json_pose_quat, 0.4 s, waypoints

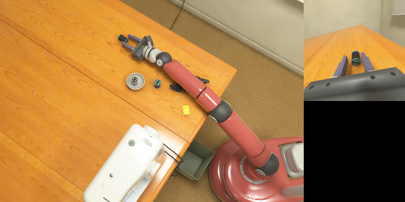R 617 -693 39, 66 -72 -21, -74 -68 0, 40. Camera 666 105 1453, -7 -31 -95, -98 19 1
{"arm": {"position": [0.617, -0.693, 0.039], "rotation": [0.253, 0.712, -0.312, 0.576], "gripper": 0.040}}

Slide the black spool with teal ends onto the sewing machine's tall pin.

{"arm": {"position": [0.619, -0.694, 0.032], "rotation": [0.251, 0.716, -0.314, 0.571]}}
